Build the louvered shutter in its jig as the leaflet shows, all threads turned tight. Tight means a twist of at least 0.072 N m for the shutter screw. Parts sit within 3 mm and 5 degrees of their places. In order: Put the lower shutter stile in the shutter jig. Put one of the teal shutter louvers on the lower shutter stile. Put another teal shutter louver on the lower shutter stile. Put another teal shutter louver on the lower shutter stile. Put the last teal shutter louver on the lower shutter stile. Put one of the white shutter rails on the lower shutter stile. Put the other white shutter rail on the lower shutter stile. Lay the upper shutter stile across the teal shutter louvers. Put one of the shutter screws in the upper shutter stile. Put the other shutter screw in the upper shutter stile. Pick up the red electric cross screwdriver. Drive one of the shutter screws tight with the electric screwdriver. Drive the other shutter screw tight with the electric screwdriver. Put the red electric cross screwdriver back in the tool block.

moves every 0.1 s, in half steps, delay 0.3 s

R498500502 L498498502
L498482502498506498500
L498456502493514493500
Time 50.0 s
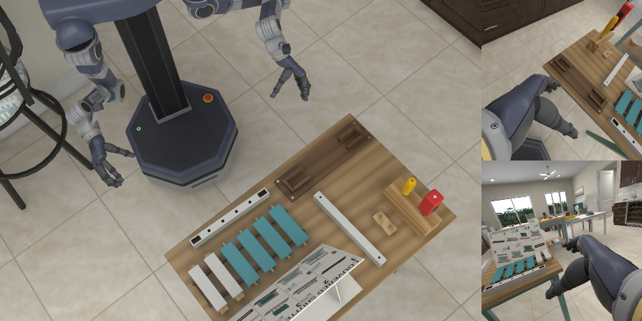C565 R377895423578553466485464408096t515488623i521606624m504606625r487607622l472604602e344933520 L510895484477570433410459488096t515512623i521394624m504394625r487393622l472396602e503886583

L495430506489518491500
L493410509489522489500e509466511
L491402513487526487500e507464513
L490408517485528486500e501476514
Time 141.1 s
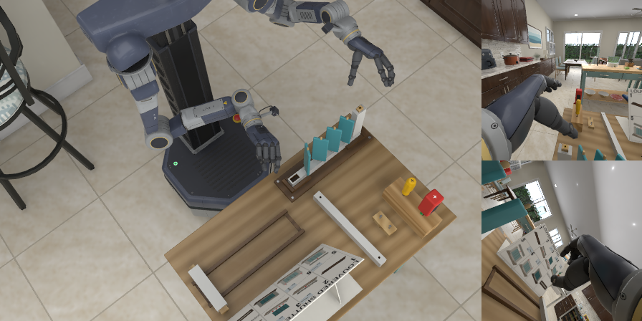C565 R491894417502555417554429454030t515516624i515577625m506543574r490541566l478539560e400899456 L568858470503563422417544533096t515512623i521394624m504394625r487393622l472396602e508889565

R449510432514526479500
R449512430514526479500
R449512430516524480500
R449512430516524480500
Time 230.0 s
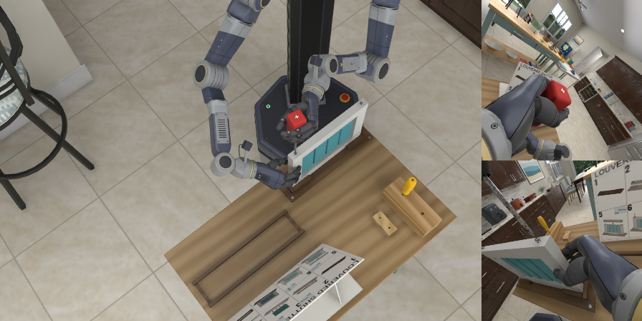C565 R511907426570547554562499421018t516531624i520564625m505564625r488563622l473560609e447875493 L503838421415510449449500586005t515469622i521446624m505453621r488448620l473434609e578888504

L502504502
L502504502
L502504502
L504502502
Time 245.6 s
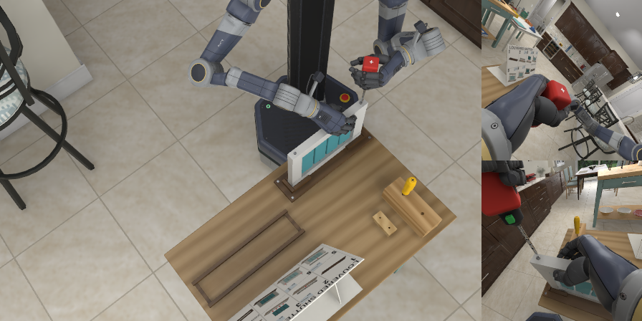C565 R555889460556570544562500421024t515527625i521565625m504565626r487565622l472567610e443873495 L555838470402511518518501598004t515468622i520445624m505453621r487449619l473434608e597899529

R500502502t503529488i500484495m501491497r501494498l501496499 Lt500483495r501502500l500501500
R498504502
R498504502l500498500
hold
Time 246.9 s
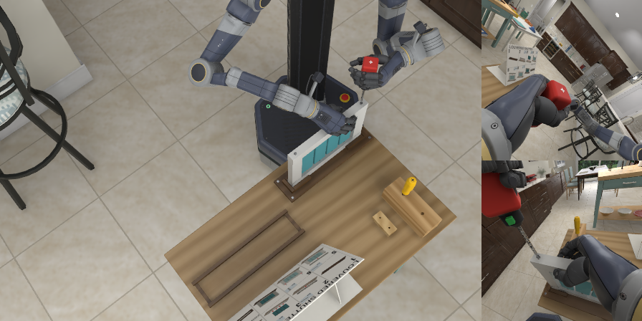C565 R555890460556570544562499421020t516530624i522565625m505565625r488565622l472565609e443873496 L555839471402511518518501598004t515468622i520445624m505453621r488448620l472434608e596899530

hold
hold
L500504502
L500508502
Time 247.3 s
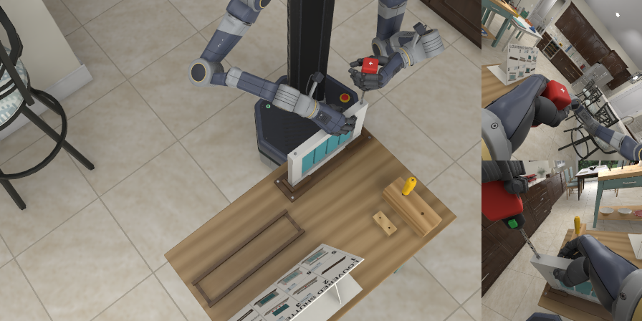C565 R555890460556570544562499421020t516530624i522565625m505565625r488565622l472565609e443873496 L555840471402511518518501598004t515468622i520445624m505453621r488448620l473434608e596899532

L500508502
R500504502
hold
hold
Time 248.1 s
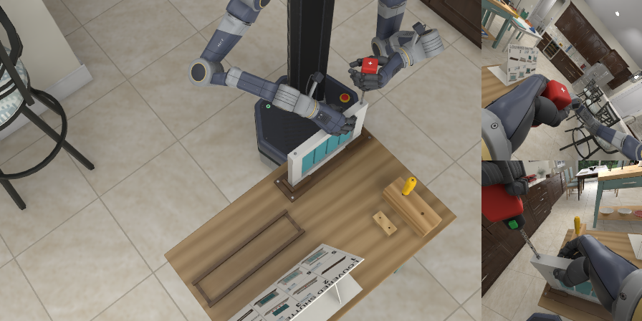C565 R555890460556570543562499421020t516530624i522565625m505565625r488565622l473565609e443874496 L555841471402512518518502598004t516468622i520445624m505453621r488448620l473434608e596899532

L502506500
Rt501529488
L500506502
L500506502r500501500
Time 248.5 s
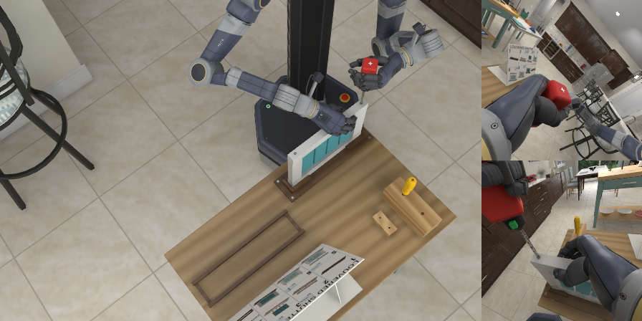C565 R555890460556570544562499421020t516530624i522565625m505565625r488565622l473565609e443874496 L555841471402512518518502598004t516468622i520445624m505453621r488449620l473434608e596899532

hold
hold
L502506500
hold
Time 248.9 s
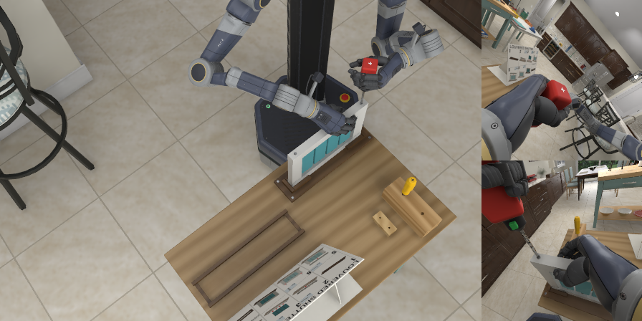C565 R555890460556570544562499421020t516530624i522565625m505565625r488565622l472565609e443874496 L555841471402512518518502598003t516468622i520445624m505453621r488449620l473434608e595899532

hold
hold
hold
L500506502
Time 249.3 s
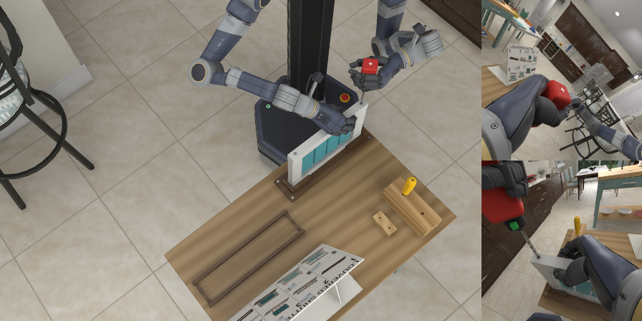C565 R555890460556570544562499421020t516530624i522565625m505565625r488565622l472565609e443874496 L555841471402512518518502598004t516468622i520445624m505453621r488448620l473434608e595899532

hold
hold
hold
hold
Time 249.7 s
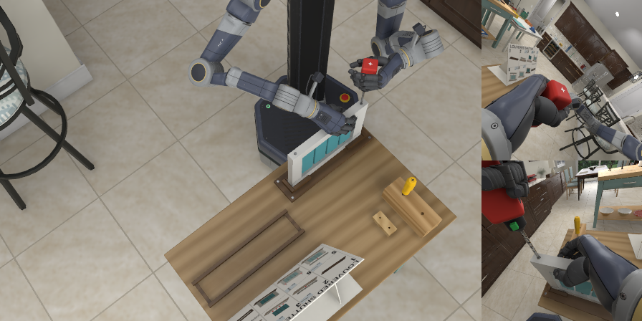C565 R555890460556570544562499421020t516530624i522565625m505565625r488565622l472565609e443874496 L555841471402511518518502598004t516468622i520445624m505453621r488448620l473434608e595899533

hold
Lt498484495r500502499
hold
hold
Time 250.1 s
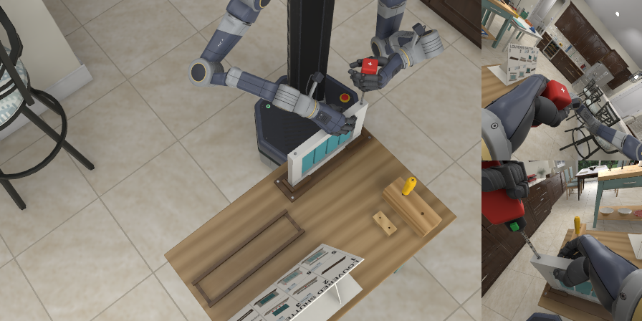C565 R555890460556570544562499421020t516530624i522565625m505565625r488565622l472565609e443874496 L555842471402512518518502598004t516468622i520445624m505453621r488448620l473434608e595899533

L500506500
hold
hold
hold
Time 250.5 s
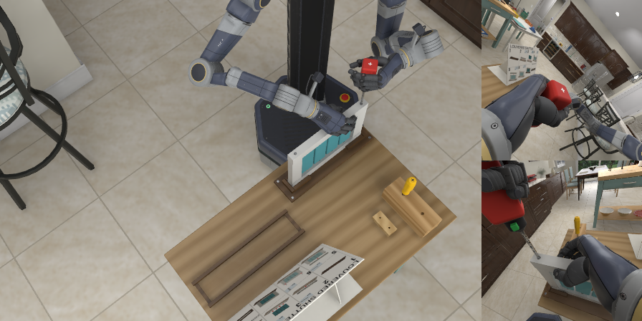C565 R555890460556570544562499421020t516530624i522565625m505565625r488565622l472565609e443874496 L555842471402511518518502598004t515468622i520445624m505453621r488449620l473434608e595899533

hold
hold
hold
L500506502
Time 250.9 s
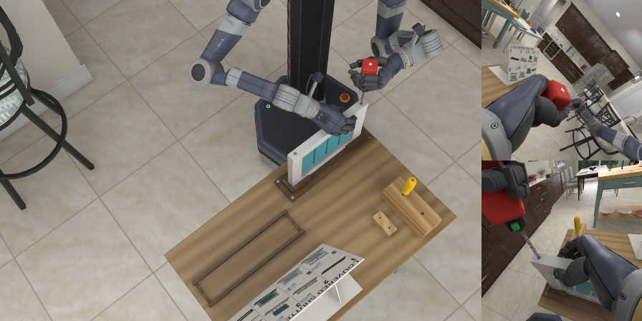C565 R555890460556570544562499421020t516530624i522565625m505565625r488565622l472565609e443874496 L555842471402512517517502598003t515467622i520445624m505453621r488449620l473434608e595899533

hold
hold
hold
L500508502
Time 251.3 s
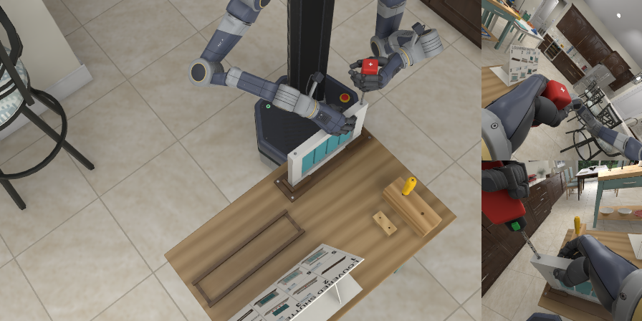C565 R555890460556570544562499421020t516530624i522565625m505565625r488565622l472565609e443874496 L555842470402512516516502599003t516467622i520445624m505453621r488448620l473434608e595900533

Rt500529488m500492498l501498500
hold
hold
hold
hold
hold
L500508502
hold
hold
hold
hold
L500510502t497485495l500501500
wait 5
Rl499498500
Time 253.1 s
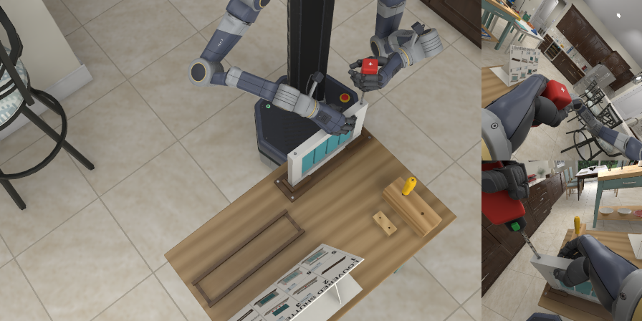C565 R555890461556570543562499421020t515530624i522565625m504565625r488565622l473565609e443874496 L555842471402512516516503599003t516467622i520445624m505453621r488448620l473434609e595900534

hold
hold
Rl500497499
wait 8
L500506500504502502500
L500500500504498502500
L500498500502496504500
L500494500502494504500
L500494502502494500500
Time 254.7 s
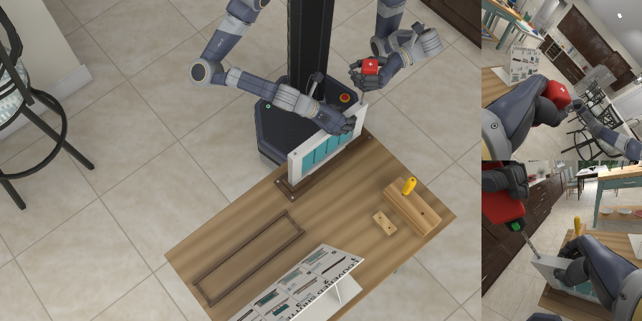C565 R555890460556570543562499421020t515530624i522565625m504565625r488565622l472565609e443874495 L555842470402512514515502599003t515467622i520445624m505453621r488448620l473434609e595900533

L500492500500492500500
L500492500498490500500
L500492502498490500500
L500496500500490498500
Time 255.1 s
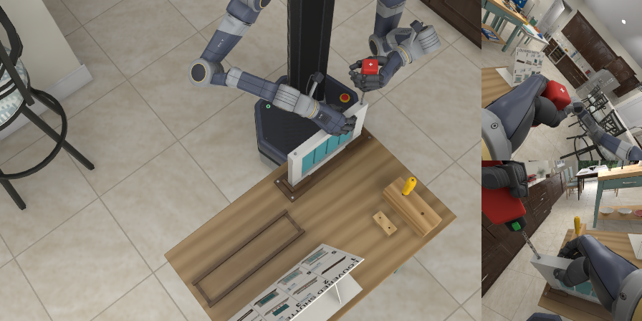C565 R555890460556570544562499421020t515530624i522565625m504565625r488565622l472565609e443874496 L555841469401511508508501600003t514467622i520445624m505453621r487448620l472434609e594900536

L498496500500490498500
L500498500500492498500
hold
L500498502
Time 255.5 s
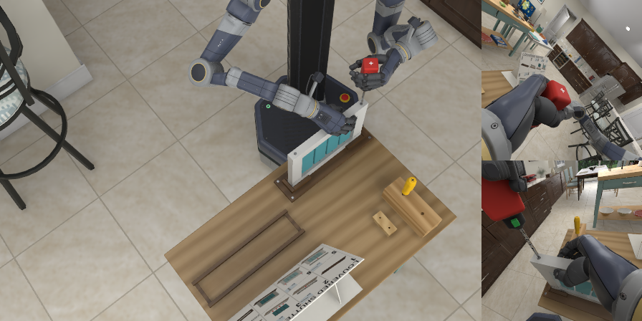C565 R555890460556570543562499421020t515530624i522565625m504565625r488565622l472565609e443874496 L555840469401510500500502600003t514467622i520445624m505453621r487448620l472434609e592900538

hold
Rt500522493i499489497m500494498r500496499l500498500
R500500504t500508498i500496499m500498499r500499500l500499500 L500492502
R500498504t500499500i500501500m500501500r500501500l500501500 L500486502t500485496l500502500
R500498502t500498500i500502500m500502500r500502500l500502500 L500484502
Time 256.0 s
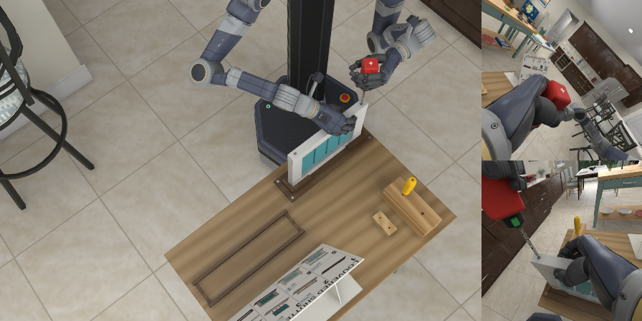C565 R555890460556570544562499421020t515530624i522565625m504565625r488565622l472565609e443874496 L555840468401511498498502600003t514467622i520445624m505453621r487448620l472434609e592900539

R500498502t500498500i500504500m500504500r500504500l500503500 L500484504
Rt500497500i500504500m500504500r500504500l500505500 L500490504500500500500
Rt500491500i500509500m500508500r500508500l500511500
Rt500492500i500506500m500506500 L500498502
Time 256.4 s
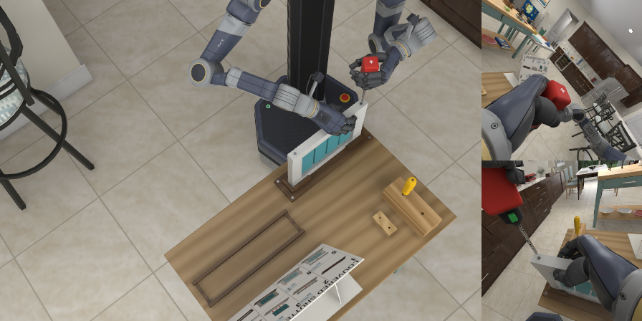C565 R555889460556570544562500421024t515527624i522566625m504567625r488566622l472566609e443873495 L555838468401511498498502600003t514468622i520445624m505453621r487449620l472434609e593900536

Rr500505500
Ri499501500 Lt501484495r500501500l501502500
hold
R500494502 L502498500
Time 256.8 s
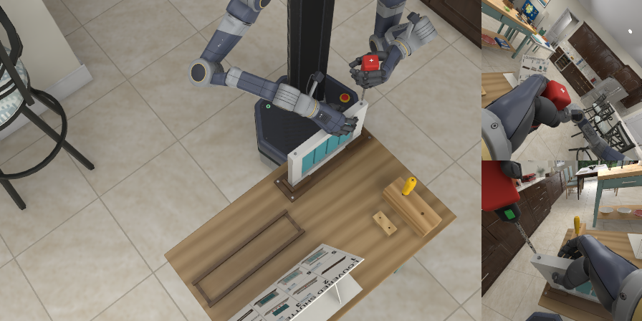C565 R555889461556570544562500421039t515520624i522574625m504574625r488574622l472576609e443873495 L555836468401510498498501600004t514468622i520445624m505453621r487449620l472434609e594900535

R498474502 L505492486500498500500
R498452502 L511490469500494500500
R496438500e493466473 L520508446498492502500
R490430497496502500500e489462475 L528530424498492502500
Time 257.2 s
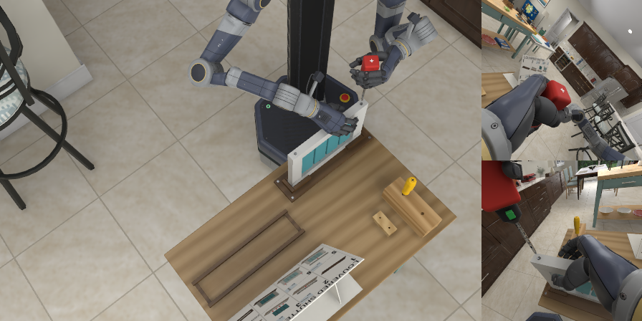C565 R555888460556570544562500421042t515518624i521575625m504575625r488576622l473578609e443873495 L555836468401510498498501600003t514467622i520445624m505453621r487448620l472434609e594900535

R477422494494506497500e481466486 L531542417500492502500
R461414490492510495500e472466499 L528542418498490502500
R447414487490510495500 L528542418498488502500
R439418484488510495500 L528542418498488502500
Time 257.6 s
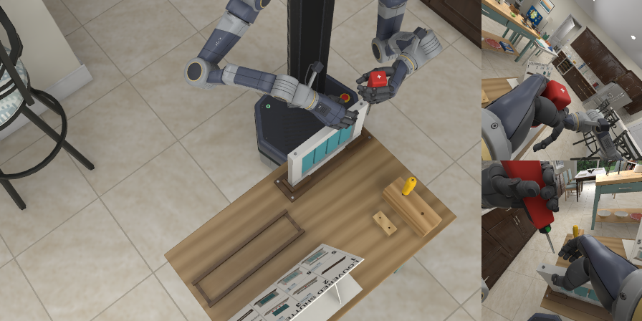C565 R553874460557571542561498420042t515518624i521575625m504575625r488576622l473578609e441867490 L560840453401508492492502600003t514467622i520445624m505453621r487448620l472435609e595899531

R434426481486512495500 L530542419498488502500
R428434479486516495500 L532542419500486502500
R420442478485518492500e463494546 L534540419500484502500
R416450477483520492500e466502555 L536540421498484504500
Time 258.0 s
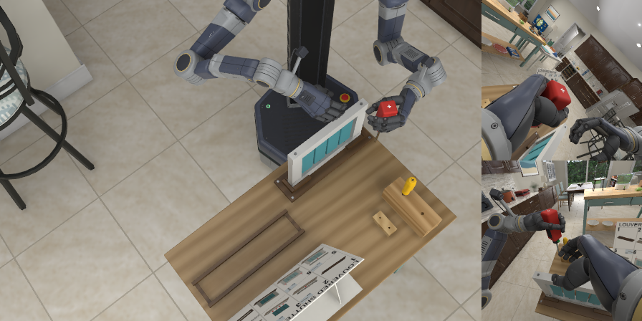C565 R541856455563572531553490416042t515518624i521575625m504575625r488576622l473578609e434860492 L566850434401506485485503599003t514467622i520445624m505453621r487448620l472435609e596898528

R412460479483522492500e474516562 L538538421498482504500
R408472479481524492500e485526567 L542536422500480502500
R406484476481526492500e493536572 L548534424500478500500
R408494477481528494500e503540571 L552532427500478500500
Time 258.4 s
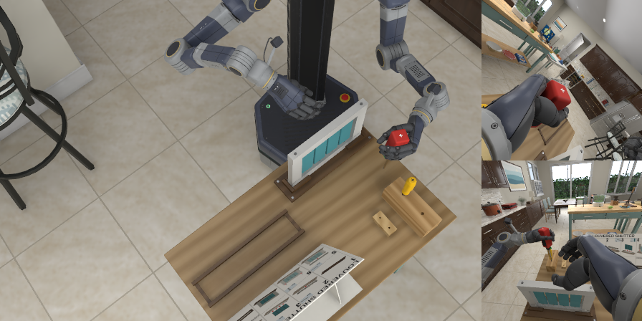C565 R523844449570571512539476411042t515518624i521575625m504575625r488576622l473578609e426859502 L574859415403503474474503597003t514467622i520445624m505453621r487448620l472435609e598896522

R408504477482530494500e511544569 L559530432500476500500
R408514475486532495500e519546566 L565530436502476498500
R410524475488532497500e528546559 L572534445505476494500
R412532477490532497500e535546554 L573536455505478492500
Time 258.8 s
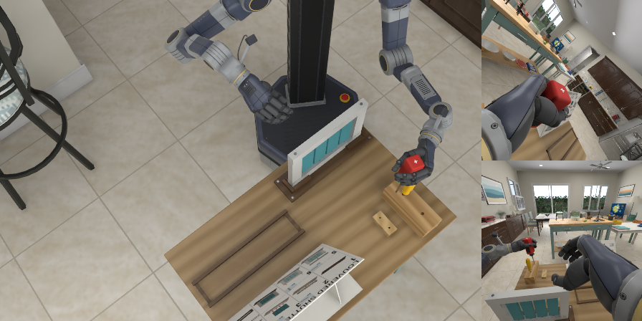C565 R503841442573567487519461410042t515518624i521575625m504575625r488576622l473578609e424867519 L585867398408501460460503592003t514467622i520445624m505453621r487448620l472435609e599893515

R416538477494534497500e537542548 L559538470507480493500
R422542480498536500500e538536538 L540536484507482493500
R431542483500536500500e537532530 L519520494505488492500
R441540486502534500500 L506506501
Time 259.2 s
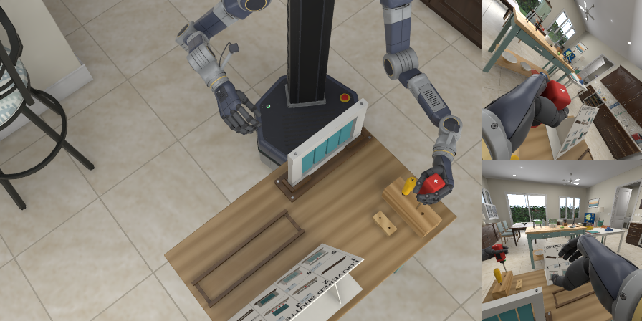C565 R482847435569562463495454411042t515518624i521575625m504575625r488576622l473578609e430877533 L600876386416505446446502584003t514467622i520445624m505453621r487448620l472435609e602890508

R459530490502534500500
R477520494504530500500
R490508499502518500500
hold
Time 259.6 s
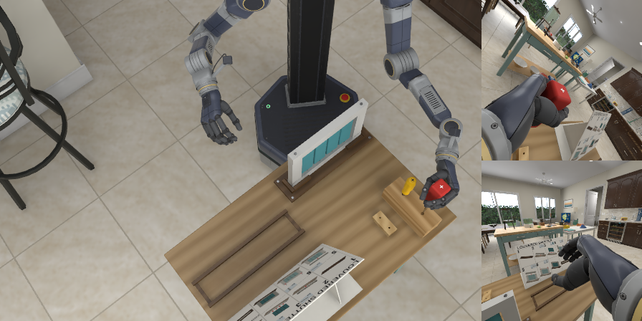C565 R467856430557562447471454416042t515518624i521575625m504575625r488576622l472578609e438885540 L604880384420510440440502580003t514467622i520445624m505453621r487448620l472435609e602889508

R500500504500502500500
hold
hold
hold
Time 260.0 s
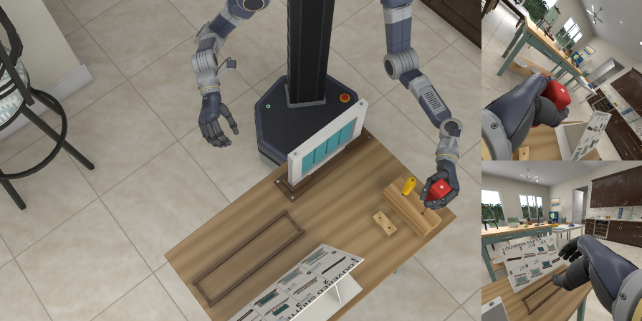C565 R465858429551563441462455419042t515518624i521575625m504575625r488576622l472578609e443888541 L604880384421510440440502580003t514467622i520445624m505453621r487448620l472435609e602889508

L500504504
R500498502 L500510504
L500512504
L502510504
L502512504
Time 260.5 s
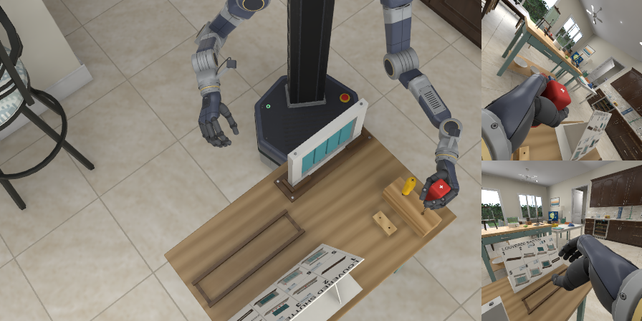C565 R465858429551563441462455419042t515518624i521575625m504575625r488576622l472578609e444889541 L604881384421510440440502580003t514467622i520445624m505453621r487448620l472435609e602889508

L500514504
L500516502
L500514502500498500500
hold
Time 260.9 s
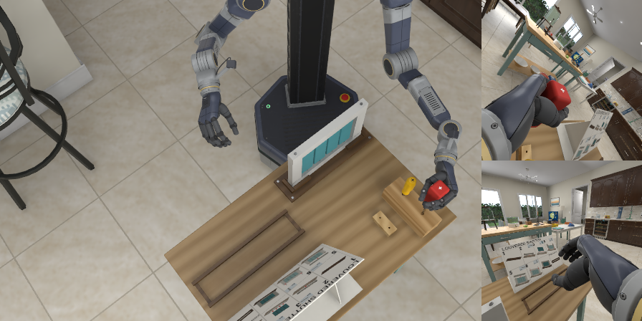C565 R465858429551563441462455419042t515518624i521575625m504575625r488576622l472578609e443888541 L604884384420510440440502580003t514467622i520445624m505453621r487448620l472435609e601890508

hold
hold
hold
L502514502
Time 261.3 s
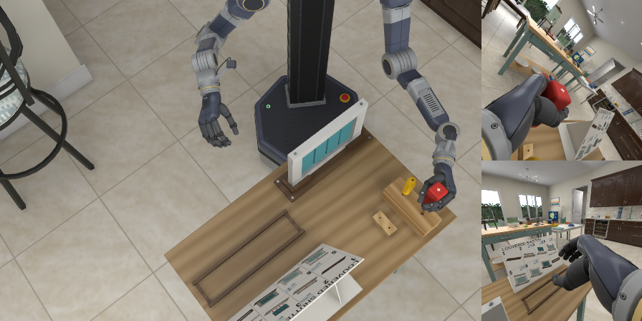C565 R465858429551563441462455419042t515518624i521575625m504575625r488576622l472578609e443888541 L604887384421510439439502579003t514467622i520445624m505453621r487448620l472434609e601890509

L502532502
L498548504t500484496r501502499l502502499
L498564504t502479492i500515494r501501500l500501500
L500554500
L500534502
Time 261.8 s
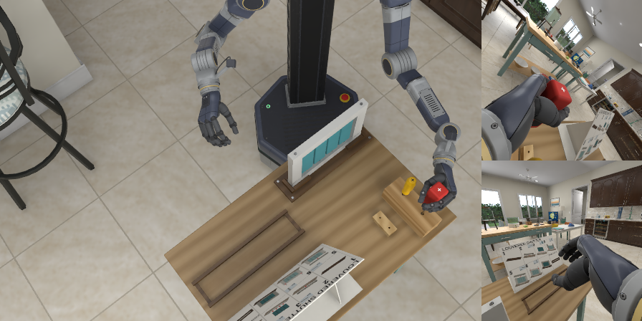C565 R465858430551563441461455419042t515518624i521575625m504575625r488576622l472578609e444888541 L604888384421509439439503579003t517467622i520445624m505453621r487449620l473435609e601890508

L500516504
L500502504
hold
hold
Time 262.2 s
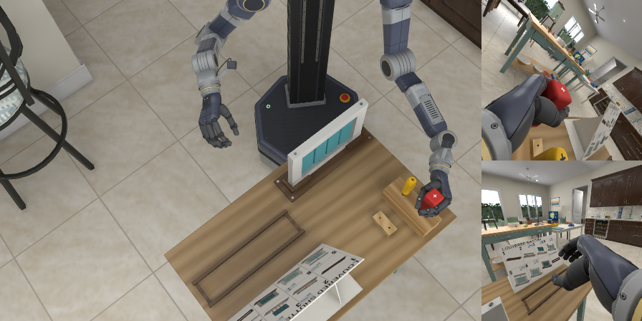C565 R465858429551563441462456419042t515518624i521575625m504575625r488576622l472578609e443888541 L604900384421510440439501580001t517466621i523446624m505453621r488448620l473434609e599890508

hold
hold
hold
L500494502
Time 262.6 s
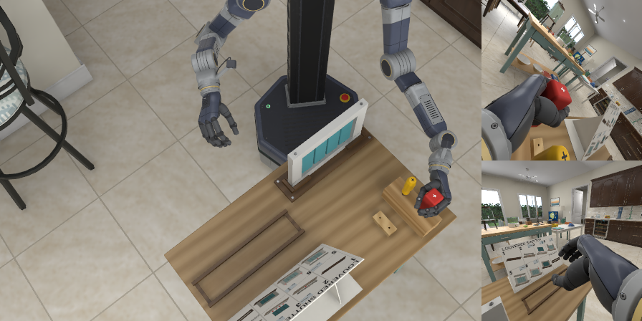C565 R465858429551563441462455419042t515518624i521575625m504575625r488576622l472578609e444888541 L604901384421510440439502580001t517466621i523446624m505453621r488448620l473434609e599890507

hold
Lt502481493r500502499l501502500
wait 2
L498498502t500490497i498507498r500501500l500501500
Lt499500500i500500501r500499500l499500500
Lt500501500i500499500m500498500r500498500l500498500
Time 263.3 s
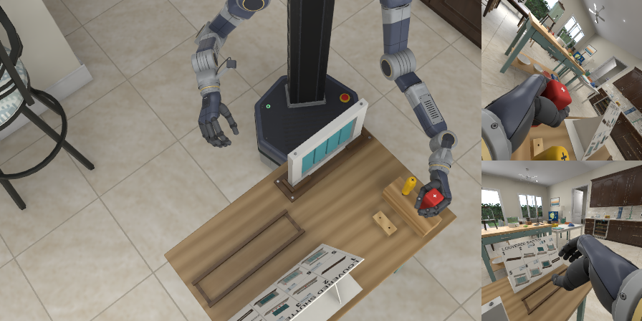C565 R465858429551563441462455419042t515518624i521575625m504575625r488576622l472578609e443888541 L604900384421510440439502579002t518466621i523446624m505453621r488449620l473434609e599890507

L500498502t500501500i501498499m500497500r500497500l500497500
Lt501501500i501498499m500495501r500496500l500496500
Lt500507501i501490500m500487502r500488501l500492500
Lt499519502i500481501m500475503r500477501l500487500
Lt498529501i499474501m500473503r500473501l499478499
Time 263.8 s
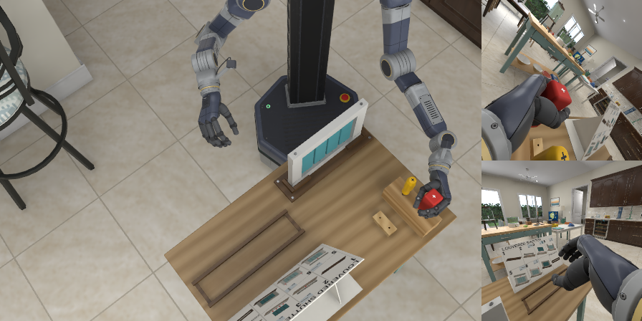C565 R465858429551563441462455419042t515518624i521575625m504575625r488576622l472578609e443888541 L604901384421510440439502580008t517470622i523443624m505451621r488446620l473432609e599890507

L500500502500500500500t499521501i498479500r500480501l500485499
Lt499508500i498488500m499485501r500488500l501495500
Lt500498500l501501500
Lr500497500
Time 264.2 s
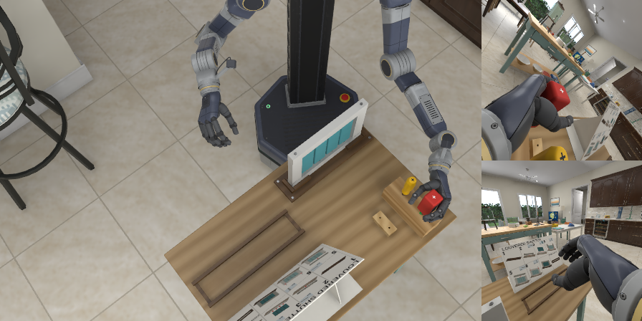C565 R465858429551563441462455419042t515518624i521575625m504575625r488576622l472578609e443888541 L604900384421510440439502580055t516492624i523420625m505424625r488421622l472411609e599889507

hold
hold
L522496518
L545494535
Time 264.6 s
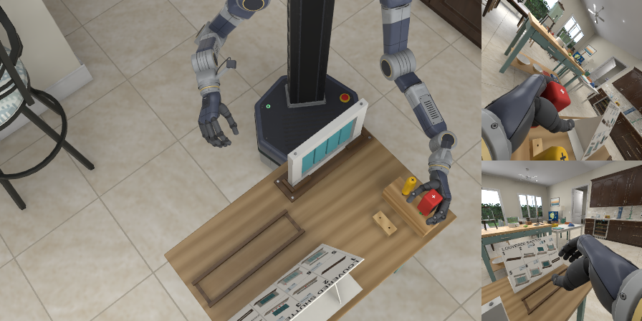C565 R465858429551563441462455419042t515518624i521575625m504575625r488576622l472578609e443888541 L604900384421510440439502580066t515494624i522413625m504413625r488413622l473410609e599889507

L558492546
L561490548
L565480551
L563468549
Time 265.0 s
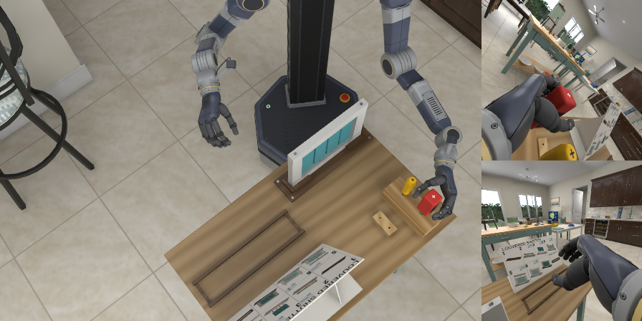C565 R465858429551563441462455419042t515518624i521575625m504575625r488576622l472578609e443888541 L610900388421510439439502579066t515494624i522413625m504413625r488412622l473410609e600891509

L560448546e526502519
L554436544
L546436537
L535448528
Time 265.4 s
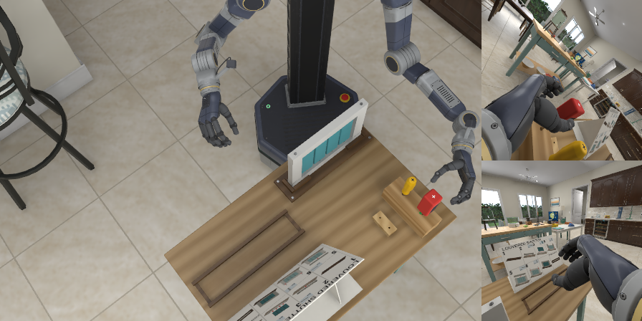C565 R465858429551563441462455419042t515518624i521575625m504575625r488576622l472578609e443888541 L624894399421510439439502579066t515494624i522413625m504413625r488412622l473410609e604892515

L520470516
hold
hold
L500498502
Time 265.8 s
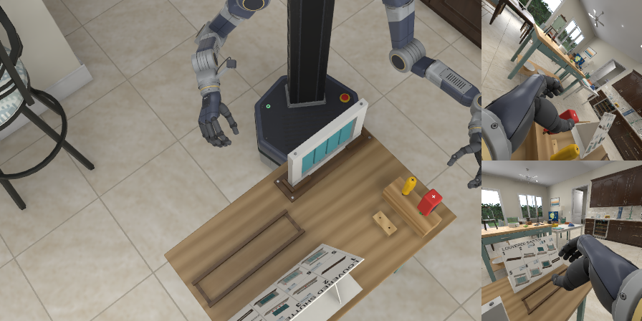C565 R465858429551563441462455419042t515518624i521575625m504575625r488576622l472578609e444888541 L633882406421510439439502579066t515494624i522413625m504413625r488412622l473410609e608892517

hold
hold
hold
hold
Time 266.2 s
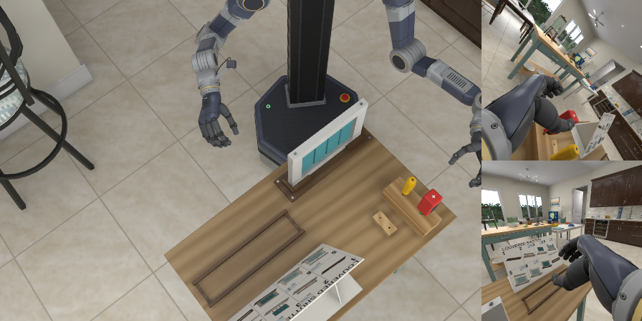C565 R465858429551563441462455419042t515518624i521575625m504575625r488576622l472578609e444888541 L633882406421510440439502580066t515494624i522413625m504413625r488412622l473410609e609892517

hold
hold
hold
hold
